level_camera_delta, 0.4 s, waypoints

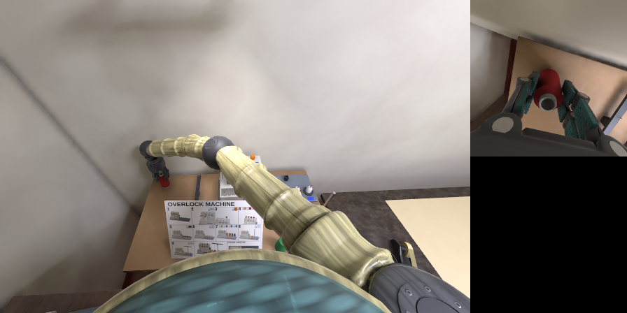R -437 839 644, 0 100 0, 100 0 5, 44. Base. Head -13 46. Camera 922, 0 72 70, 100 0 0

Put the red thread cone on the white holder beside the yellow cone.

R531464474500500500489 B500500500
